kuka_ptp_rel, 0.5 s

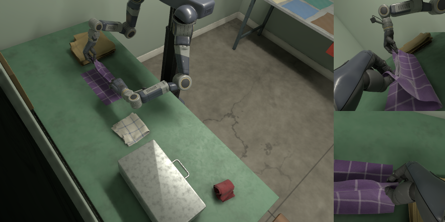R joints 46 17 -47 106 16 -93 37, 453 -190 900, -16 38 -91, 88 -36 -30, 0, tips 15 47 121, 21 56 125, 4 55 124, -12 53 122, -27 54 109. L joints 52 37 -71 66 113 -79 -96, 455 79 899, 0 -65 -76, -1 76 -65, 0, tips 15 -49 121, 19 -57 126, 4 -55 124, -13 -50 122, -27 -52 109. Torso joints 636. Base. Camera 946 981 2041, -44 -40 -80, -76 64 10

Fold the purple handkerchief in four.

R: PTP_REL {A1 -9.76, A2 8.55, A3 -0.65, A4 -9.88, A5 -4.65, A6 -4.44, A7 14.58}
R: SET_ring({ring_x 0.0, ring_y -1.2, ring_z 0.0})
L: PTP_REL {A1 -5.15, A2 1.50, A3 2.45, A4 -6.74, A5 1.01, A6 2.30, A7 -0.38}
